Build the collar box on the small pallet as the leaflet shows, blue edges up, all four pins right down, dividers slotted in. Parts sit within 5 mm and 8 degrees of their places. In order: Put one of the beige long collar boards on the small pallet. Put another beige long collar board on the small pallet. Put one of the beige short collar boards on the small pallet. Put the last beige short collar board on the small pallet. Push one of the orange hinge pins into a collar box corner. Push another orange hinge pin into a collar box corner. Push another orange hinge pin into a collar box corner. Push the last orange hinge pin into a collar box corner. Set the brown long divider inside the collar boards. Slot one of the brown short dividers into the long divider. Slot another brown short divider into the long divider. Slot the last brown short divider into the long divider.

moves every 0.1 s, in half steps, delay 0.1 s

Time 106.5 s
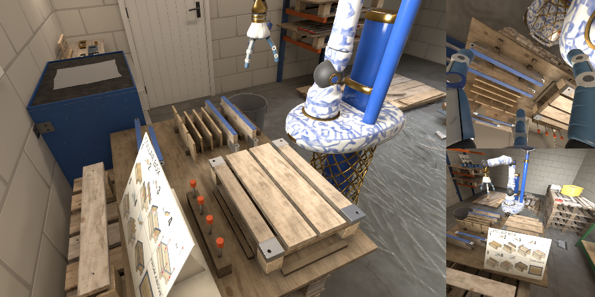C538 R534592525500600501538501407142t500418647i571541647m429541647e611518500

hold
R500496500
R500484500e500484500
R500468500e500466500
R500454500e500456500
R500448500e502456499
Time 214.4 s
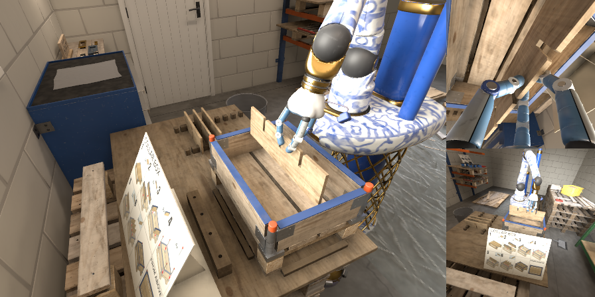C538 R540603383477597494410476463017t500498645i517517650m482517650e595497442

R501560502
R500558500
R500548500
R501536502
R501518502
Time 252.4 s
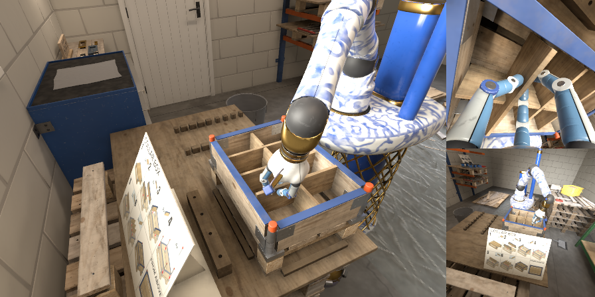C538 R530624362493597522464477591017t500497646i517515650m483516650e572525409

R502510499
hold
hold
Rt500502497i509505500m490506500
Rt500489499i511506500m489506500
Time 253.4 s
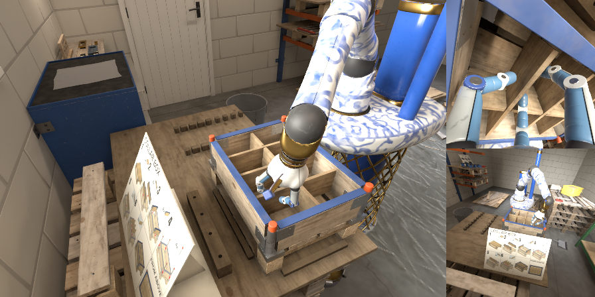C538 R530627361493597522464477591047t500479645i530521648m470521648e572526408

Ri499496499m501496499
Ri499498499
Rt500500501
Rm501498498
hold
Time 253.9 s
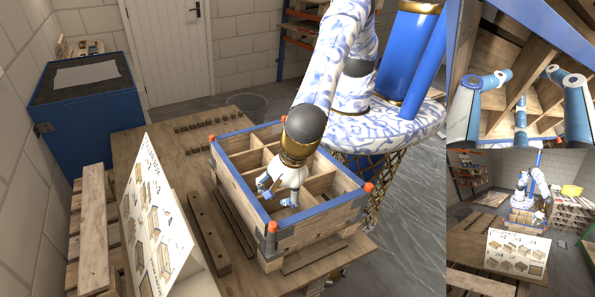C538 R530627362493597522464477591045t500477647i529517647m471518647e572526408

R500498500t500492500i497498499m503497499
R500484500t500487499i502501499m498500500
R500464500t500482500i507504500m492504501
R502444501t500482500i513507500m485508500
R506428507t500482500i516509500m482510500e509470526
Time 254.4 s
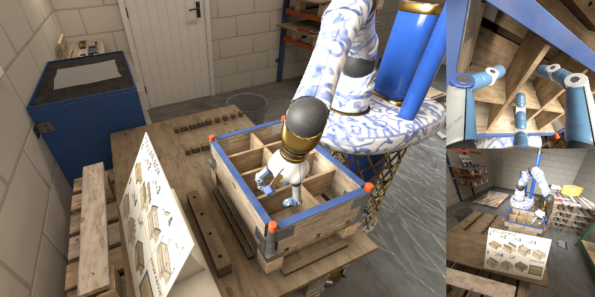C538 R530620362493597521464478591064t500459647i534520647m465520647e573523410

R516420520m488507500
R524418535i507504500m494503500
R538418548
R547420556
R544428554
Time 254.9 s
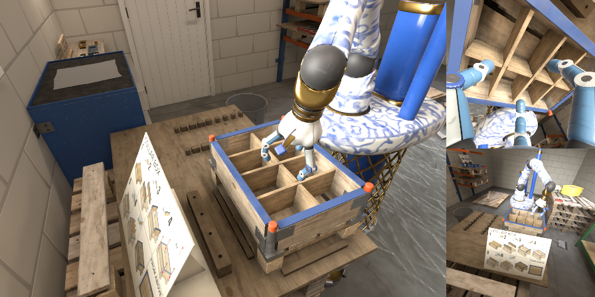C538 R537601369492597521464478591089t500448646i545526647m454527647e579512420

R536440546
R526458534
R517472522
R507486510
hold
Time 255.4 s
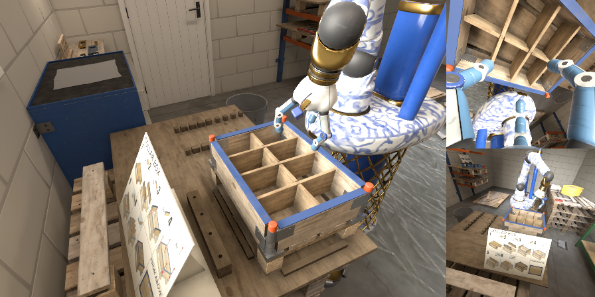C538 R544589379493597521464478591090t500447646i545527647m454526647e588502431

R500500500
hold
hold
hold
hold
